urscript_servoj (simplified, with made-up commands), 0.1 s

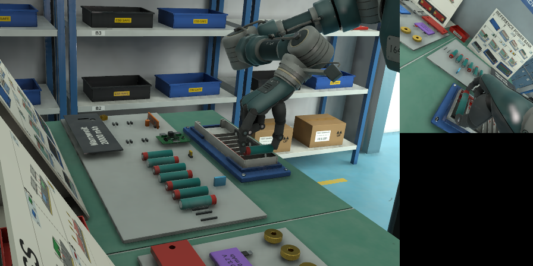R joints 59 31 -76 125 28 -98 81, 461 2 58, 1 1 -100, 100 -1 1, 40, tips 15 10 124, 15 84 125, 6 45 62, -10 43 56, -22 41 51. Torso joints 664. Base. Camera 987 770 419, -42 -84 -35, -90 43 7
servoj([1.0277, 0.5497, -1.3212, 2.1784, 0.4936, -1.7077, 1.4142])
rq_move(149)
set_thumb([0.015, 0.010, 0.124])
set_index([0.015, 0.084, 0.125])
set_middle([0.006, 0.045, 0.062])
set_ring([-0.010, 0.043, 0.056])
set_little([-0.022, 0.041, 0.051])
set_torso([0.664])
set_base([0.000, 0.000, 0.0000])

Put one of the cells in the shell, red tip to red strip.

servoj([1.0311, 0.5438, -1.3214, 2.1721, 0.4995, -1.7137, 1.4105])
rq_move(190)
set_thumb([0.016, 0.028, 0.122])
set_index([0.016, 0.066, 0.124])
set_little([-0.021, 0.041, 0.052])
set_base([0.000, 0.000, -0.0001])
